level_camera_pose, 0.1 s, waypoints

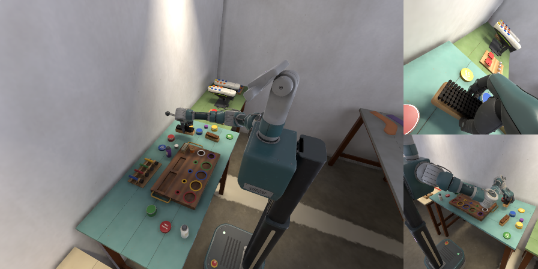R -89 875 1097, 1 100 -1, 30 0 95, 41, tips 15 18 124, 24 74 126, 6 74 125, -10 40 60, -21 39 55. Base. Camera 1754, 2 64 76, 100 -3 0
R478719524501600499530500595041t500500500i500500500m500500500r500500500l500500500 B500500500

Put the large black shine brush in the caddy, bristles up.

R475709511500600499508501600026t502522495i499488498m500489497r500501497l500501498 B499500500
